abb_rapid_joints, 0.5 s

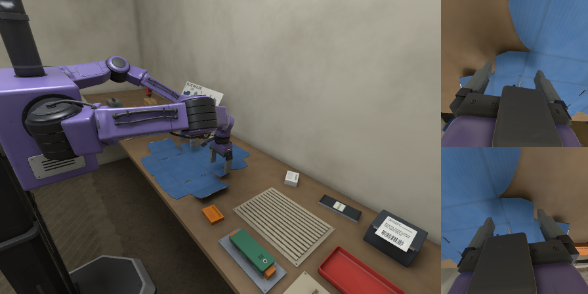R joints 96 27 60 73 -52 -76 64, 591 -165 48, 0 3 -100, -3 -100 -3, 94. L joints 102 14 46 65 -38 -69 55, 602 119 47, 0 -4 -100, -3 -100 4, 94. Torso joints 754. Base. Camera 50 -768 563, 59 66 -46, 76 -65 5
T_ROB_R: MoveAbsJ [96.5,26.9,59.8,72.9,-52.4,-76.3,63.8], vmax, fine, tool0;
T_ROB_R: g_MoveTo 94.0;
T_ROB_L: MoveAbsJ [102.0,13.6,46.3,65.4,-37.6,-69.2,54.8], vmax, fine, tool0;
T_ROB_L: g_MoveTo 94.0;
Set_torso [753.7];
Set_base [0.0,0.0,0.0];

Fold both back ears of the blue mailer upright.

T_ROB_R: MoveAbsJ [93.8,26.7,59.6,71.2,-54.2,-74.0,62.2], vmax, fine, tool0;
T_ROB_L: MoveAbsJ [99.3,13.1,45.6,63.6,-38.7,-67.1,53.2], vmax, fine, tool0;
Set_torso [755.5];
Set_base [0.1,0.0,0.0];
